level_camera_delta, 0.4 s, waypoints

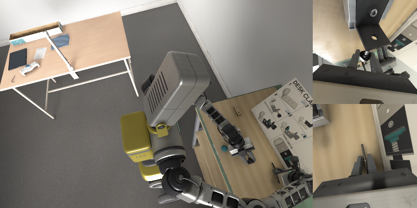R 500 1075 197, -10 90 42, 97 0 23, 16. L 363 1029 245, 53 69 -49, 84 -50 20, 30. Base. Camera 1106, -10 86 51, 99 11 0

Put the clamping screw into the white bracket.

R500500500500500500500 L501503505500500500470 B500500500
